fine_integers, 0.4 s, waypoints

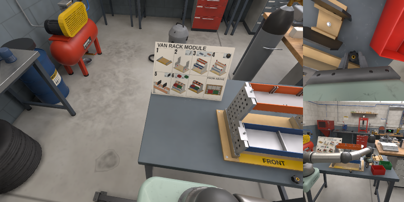R 349 -601 13, 0 0 -100, -86 -50 0, 29. Base. Camera 8 161 682, 62 9 -78, 14 -99 0
34918,-60053,1329,27210,-15623,-26,2934,0,0,0

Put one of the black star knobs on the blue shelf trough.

34759,-59278,8166,27304,-15440,-11,0,0,-8,0
